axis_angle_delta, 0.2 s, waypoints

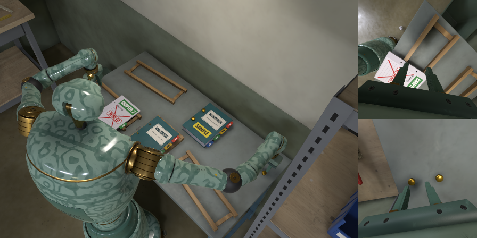R 404 -657 51, -1 0 -100, 38 92 0, 40. L 484 269 141, 0 0 -100, 100 0 0, 44. Base. Camera -377 -526 1353, 55 21 -81, 37 -93 1

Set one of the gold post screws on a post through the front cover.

right position: -0.2 -1.0 -0.5; rotation: -0.47 -0.03 -0.88 0.7
left position: 0.0 0.0 0.0
